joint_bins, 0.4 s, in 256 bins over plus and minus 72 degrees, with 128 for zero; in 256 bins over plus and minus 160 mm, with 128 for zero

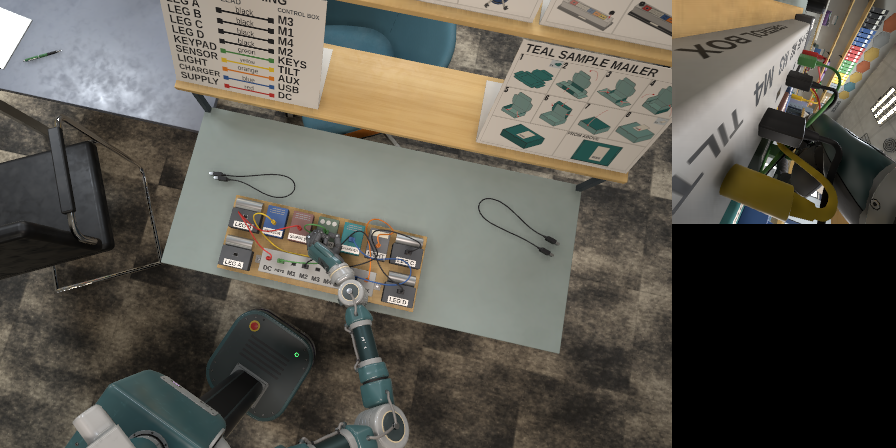R joints 39 39 -71 87 -48 15 22, 575 6 936, 83 36 -43, -39 92 3, 5, tips 17 32 107, 19 61 108, 7 44 66, -10 40 58, -21 40 53. Torso joints 846. Base. Camera 441 -127 2155, 13 10 -99, 55 -84 -1

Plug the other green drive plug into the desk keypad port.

133 130 124 131 127 125 133 0 128 128 128 128 128 128 128 128 127 128 128 127 128 128 127 128 128 128 128
